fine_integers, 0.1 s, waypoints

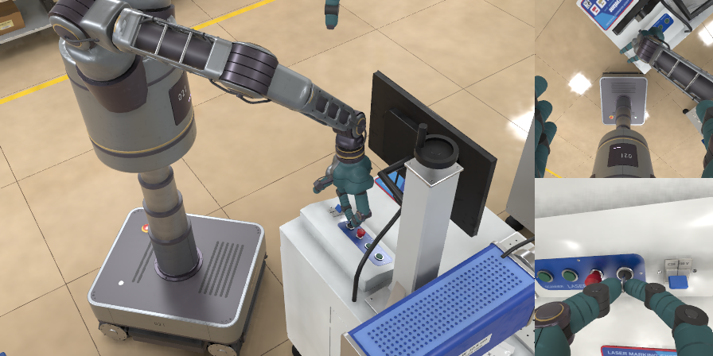R 729 -140 867, 8 -13 -99, -63 76 -15, 2, tips 0 -17 232, 37 164 207, 0 13 235, -37 164 206. L 653 -3 1556, 0 0 -100, 0 -100 0, 202, tips 0 120 232, 37 -117 234, 0 -117 234, -37 -117 234. Camera 858 -1441 2365, -21 67 -71, 97 23 -6
72880,-13964,86719,-10402,29205,-2351,169,0,-1700,23205,3685,16382,20693,0,1299,23485,-3685,16431,20617,65350,-335,155648,-31400,-2,34,20170,0,11958,23179,3685,-11692,23447,0,-11692,23447,-3685,-11691,23447

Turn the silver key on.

72856,-13901,86687,-8182,29856,-2312,46,0,255,22300,3685,15365,21515,0,-1649,21991,-3685,15407,21444,65270,-402,155672,-31402,1,19,20170,0,11958,23179,3685,-11692,23447,0,-11692,23447,-3685,-11691,23447
